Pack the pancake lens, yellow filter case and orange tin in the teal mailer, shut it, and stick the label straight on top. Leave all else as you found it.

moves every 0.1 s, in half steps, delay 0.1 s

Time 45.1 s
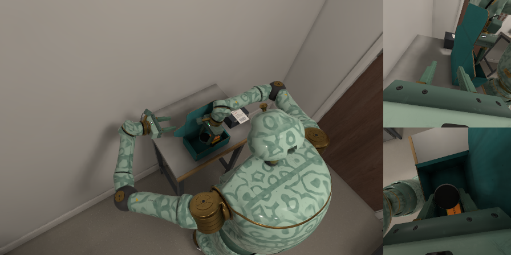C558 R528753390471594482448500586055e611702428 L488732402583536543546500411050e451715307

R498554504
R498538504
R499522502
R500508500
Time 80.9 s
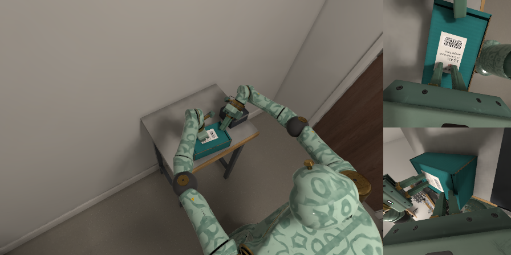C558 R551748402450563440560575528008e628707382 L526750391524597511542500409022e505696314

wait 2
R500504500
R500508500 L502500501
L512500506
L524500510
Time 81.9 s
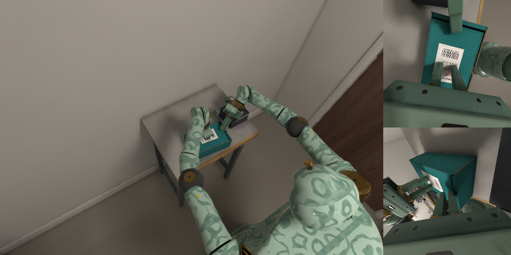C558 R551748403450562440560575528008e627707382 L532750394523597511541500409022e510696316

L532500516
L532500516
L531500514
R498502499 L529498513
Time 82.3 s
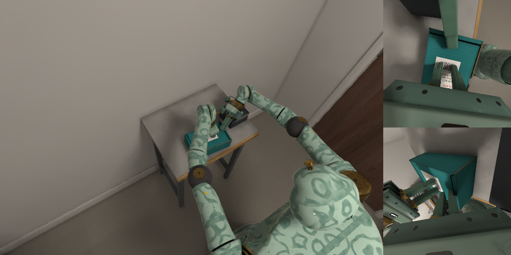C558 R551748403450562440560575528008e627707382 L539750398524597511541500409022e518695320

R499486497 L520488510
R499464497 L506476505
R499444497 L498464499
R501442498 L499462497
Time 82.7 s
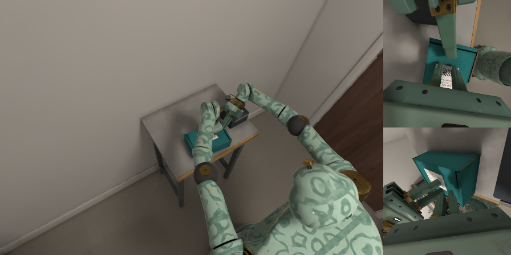C558 R551743403450563440561575528009e629706383 L542747399524597511542500409022e524693321

R501462498500500500500 L501476498
R500486500
hold
hold
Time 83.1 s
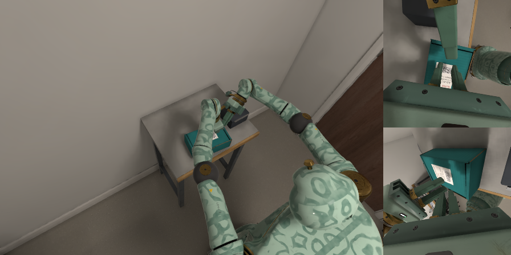C558 R551737403450563440561574528009e630702384 L543743399524597511541500409022e523690321

hold
hold
R510490503506496501540 L475484487500498500540
R521478506513494502540 L450470475503494499540
R528468507517492502540 L434458466504492497540
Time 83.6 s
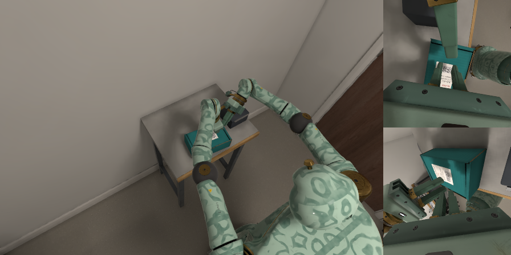C558 R552736403451564441560574529016e630702384 L541742399523597511542500409035e520690320

R531466509520488501529 L429456464502492496500
R536462514520488501500 L427454463501490498500
R537462515521488502500 L425454462501490498500
R536460514523488503500 L425452462502492496500
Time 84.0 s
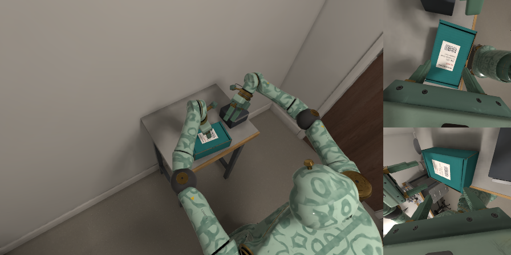C558 R558729406454571447557570544075e637696386 L526732392524596515548501412075e502687312

R534460513521488504500 L424452464502492496500
R534462513519488503500 L424452464501490498500e457484462
R532466512519488503500 L426454464499490497500
R526470511517490502500 L431458464501492498500
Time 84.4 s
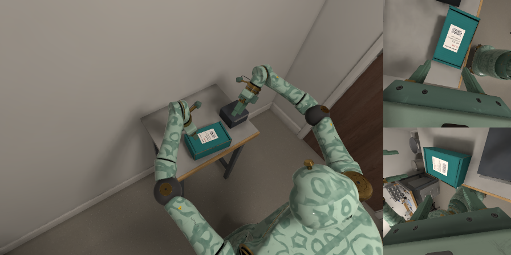C558 R566720409457579456550562561075e645689387 L507721383525595518555502416075e488682301

R520476508513492500500 L436460467501492498500
R515482506509494500500 L449470476501494498500
R512488504506496501500 L467478485
R508494502 L484488492500498500500
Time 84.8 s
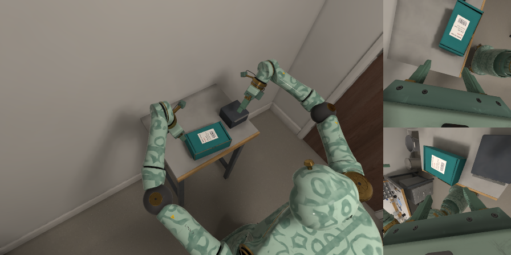C558 R570716411459582460546557568075e647686387 L495714377526595520559501419075e484679296

hold
hold
hold
hold
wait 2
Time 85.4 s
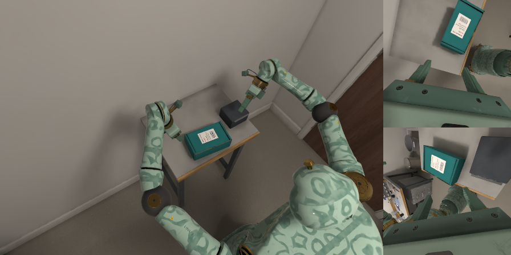C558 R571715411459582461545556570075e648686387 L493713377525595520559501420075e483678295

L503498499
hold
hold
hold
hold
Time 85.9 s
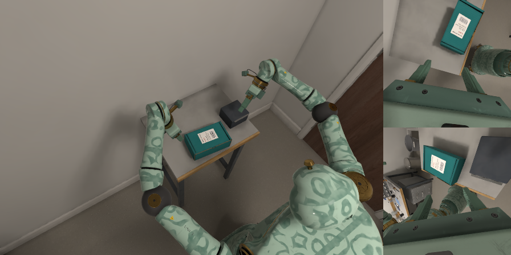C558 R571715411459582461545556570075e648686387 L493713377525595520559501420075e483678295

hold
hold
hold
hold
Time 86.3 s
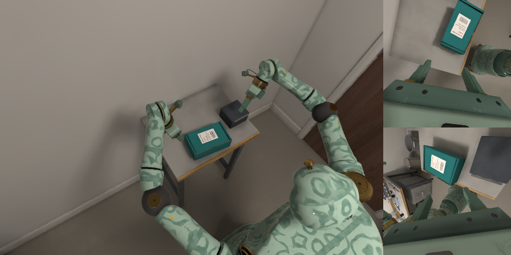C558 R571715411459582461545556570075e648686387 L493713377525595520559501420075e483678295

hold
hold
hold
hold
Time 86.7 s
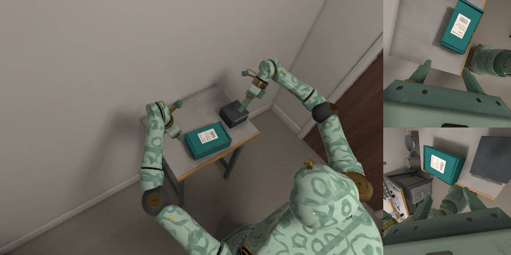C558 R571715411459582461545556570075e648686387 L493713377525595520559501420075e483678295

done
